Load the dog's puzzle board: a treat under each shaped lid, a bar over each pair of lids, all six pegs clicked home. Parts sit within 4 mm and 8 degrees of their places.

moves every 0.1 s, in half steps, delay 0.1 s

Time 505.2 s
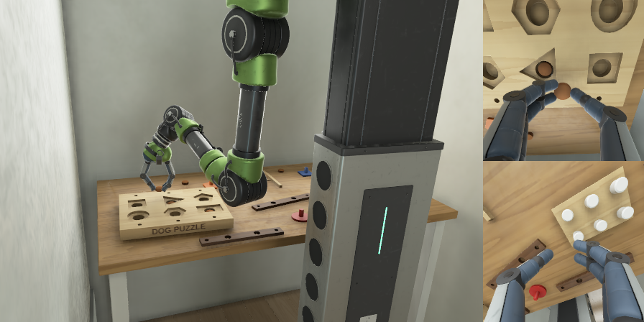C518 R589614584500600500600500493030t500476645i512523647m488523647e619592504 L438620544501600500402501481018t500519645i512483646m488483647e508593485

L432522449
L459528468498494501500
L481526484
L492520493
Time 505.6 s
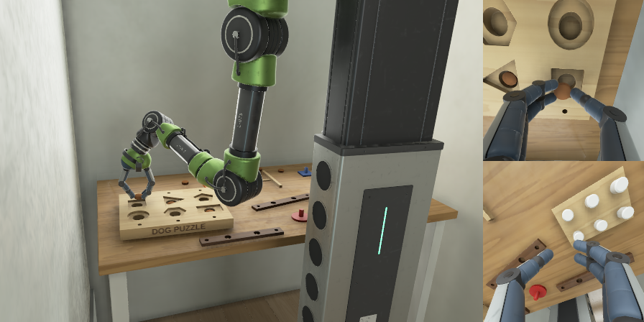C518 R588614584500600500600500493030t500476645i512523647m488523647e619592504 L425624535501600500403501474018t500519645i512483646m488483647e505592486

L498514497
L502510499
hold
L502502499
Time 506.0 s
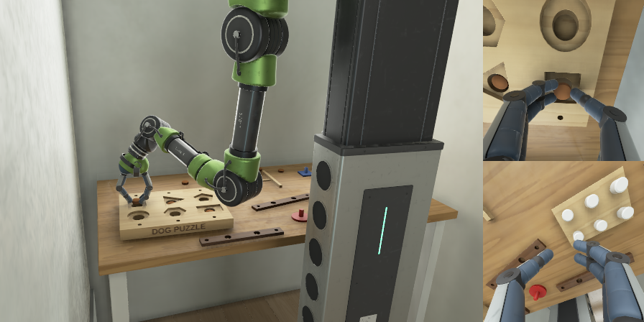C518 R589614584500600500600500493030t500476645i512523647m488523647e619592504 L424627534500600500403500474018t500519645i512483646m488483647e505592486

hold
hold
Lt500494499i500505499m500505499
L502496499t500498500i500501500m500501500
L502494499t500501500i500499500m500499500
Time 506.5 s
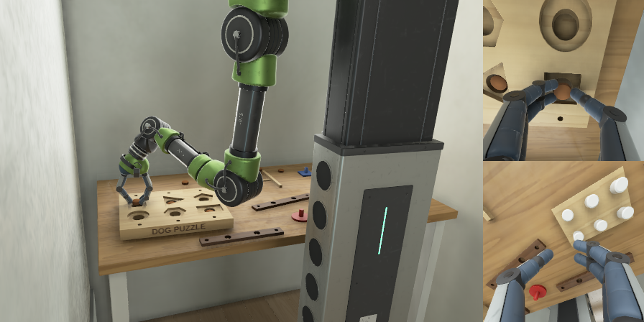C518 R589614584500600500600500493030t500476645i512523647m488523647e619592504 L424627534500600500403500474019t500519645i512483646m488483647e505592486

L502488499t500502500i500498500m500498500
L501482502t500503499i500497499m500497499
L506478511t500505500i500495500m500495500
L513474528t500506500i500493500m500494500
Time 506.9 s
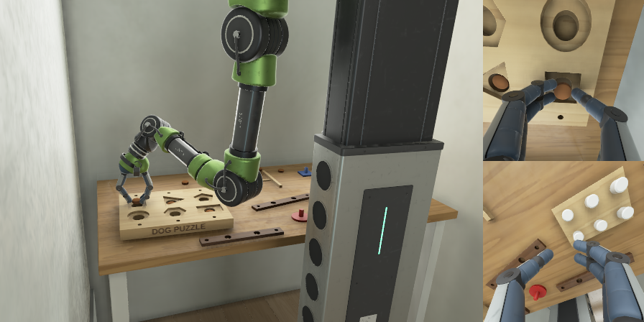C518 R589614584500600500600500493030t500476645i512523647m488523647e619592504 L424626534500600500403500474023t500521645i512481647m488481647e505592486

L525478554t500504500
L537482580t500502500
L547488602
L552490616
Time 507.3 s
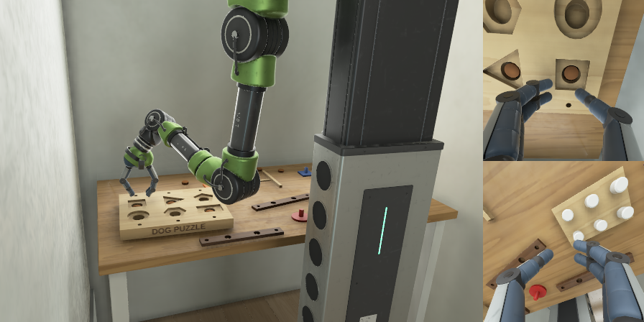C518 R589614584500600500600500493030t500476645i512523647m488523647e619592504 L427622541500600499403500474034t500526645i512475647m488475647e503592489

L555494621
L557496622503500500500
L557498622
L555502624
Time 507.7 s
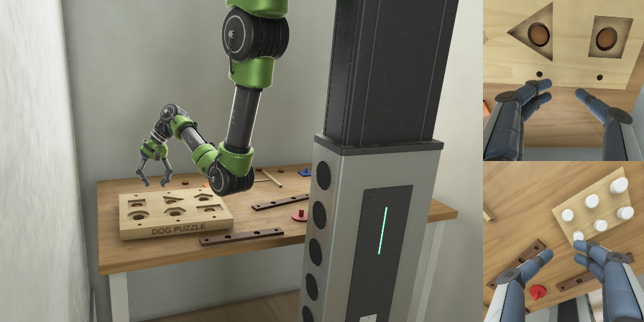C518 R589614584500600500600500493030t500476645i512523647m488523647e619592504 L435621560500600499403500474034t500526645i512474647m488475647e500590498

L555504624
L555508624
L557514622
L554522619502502499500
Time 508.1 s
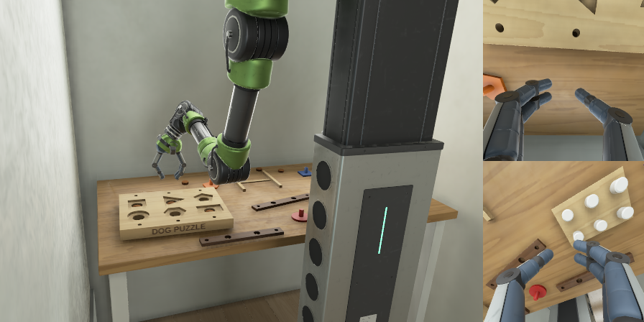C518 R589614584500600500600500493030t500476645i512523647m488523647e619592504 L444622581500600500403500474034t500526645i512474647m488475647e498587510

L548534604
L538546581
L524550549
L512546523
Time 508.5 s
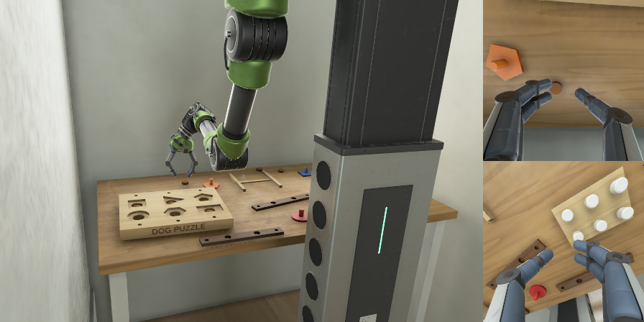C518 R589614584500600500600500493030t500476645i512523647m488523647e619592504 L452627599500600500403500475034t500526645i512474647m488475647e497582522

L505534506
L503526500
L502516499
L502510499
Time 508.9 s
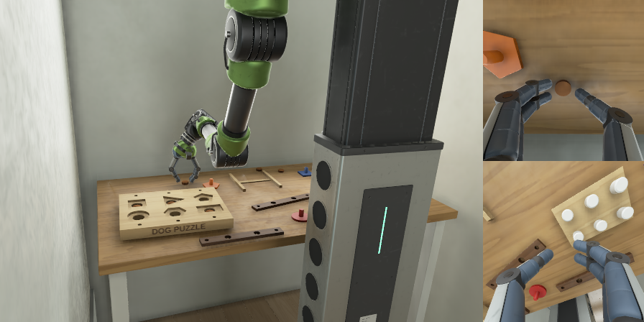C518 R589614584500600500600500493030t500476645i512523647m488523647e619592504 L453634602500600500403500475034t500526645i512474647m488475647e498581524

hold
hold
hold
Rt500499500i500501500m500501500 Li500501500m500501500
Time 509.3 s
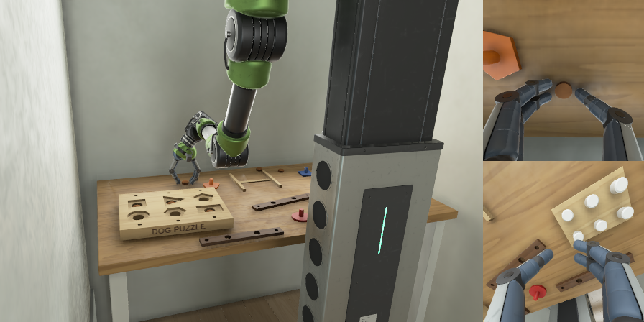C518 R589614584500600500600500493030t500476645i512523647m488523647e619592504 L454635602500600500403500475034t500526645i512474647m488475647e498581524

R496498505t500498500i500502500m500502500 Lt500496500i500505500m500506500
R492498513501498502500 L500500497
R483500528501496502500 Lt500496500i500505500m500506500
R476500541500494500500t500499500 Lt500496500i500505500m500506500
R464500562500492500500 Lt500496500i500505500m500506500
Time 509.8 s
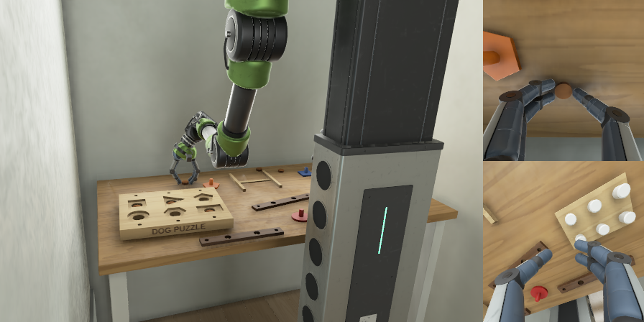C518 R587614586500600500600500495034t500474645i512525647m488525647e618593506 L454635602500600501403500475025t500522645i512479647m488480647e498581524

R449500586500490500500 Lt500496500i500505500m500506500
R438502604500488500500 Lt500501500i500505500m500503500
R432504616500488500500 Lt500498499i500502499m500503499
R428506621501486502500 L499496498t500495498i500504498m500505498
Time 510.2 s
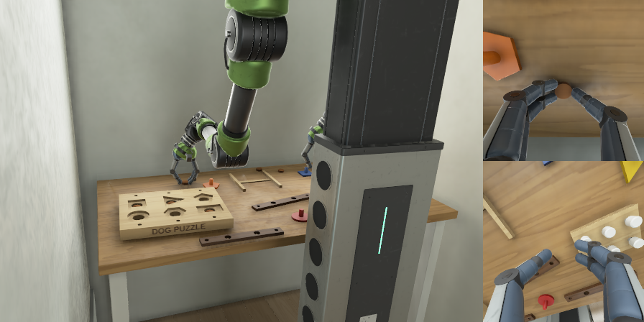C518 R579615600500600499600500500035t500473645i512525647m488525647e616593521 L454635602500600501403500475021t500521646i512483647m488484647e498581524

R427508622501486502500 L500488497t500491497i500505497m500507497
R428510621501486502500 L500476493t500491497
R428514621503486500500 L498462487i500505498
R430522620503486500500 L491450464
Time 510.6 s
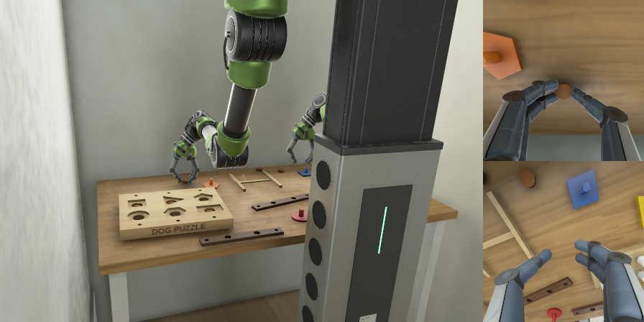C518 R567616621500600499600500508035t500473645i512525647m488525647e609588542 L454634602500600501403500475018t500520645i512484646m488485646e498581524

R431532619503486500500 L485442436500498500500
R437546610501488502500 L476446405
R445560594501490502500 L471454382
R460568567501492502500 L469464368498498501500
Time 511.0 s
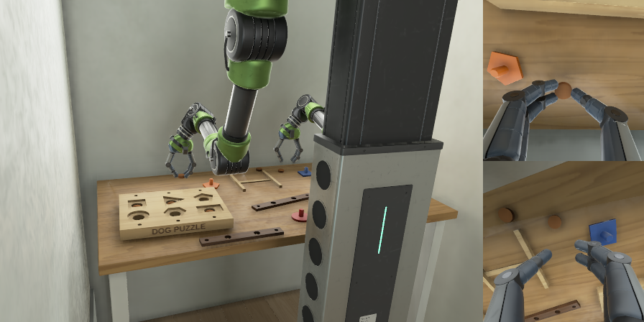C518 R556622640500600499599500516035t500473645i512525647m488525647e602579560 L451625591500600501403500474018t500520645i512484646m488485646e498584518

R478566537 L467472362498496501500
R492554516 L467480360
R500540503 L466486358
R502526499 L466490358498498501500
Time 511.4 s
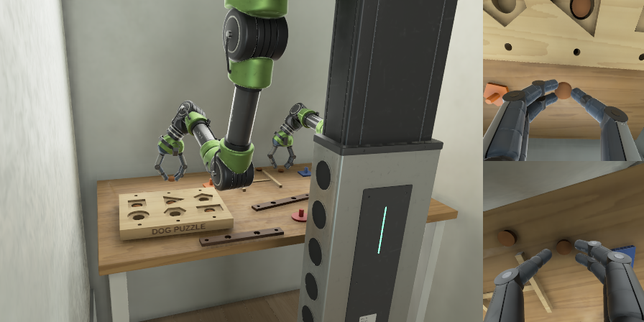C518 R552633647500600499598500518035t500473645i512525647m488525647e598573569 L445621569500600501404500472018t500520645i512484646m488485646e501590502

R502516499503500500500 L466492361498496501500
R502508499 L466494361
L466496361
L466500361498498501500
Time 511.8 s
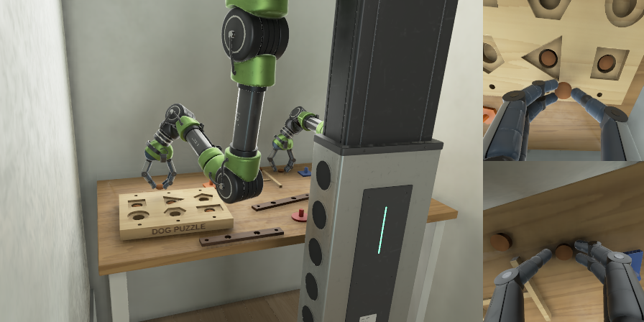C518 R552635647500600500598500518035t500473645i512525647m488525647e598573569 L439620547500600501404500471018t500520645i512484646m488485646e506592489

L467502360498496501500
L467506362
L469510368
L475518394498498501500
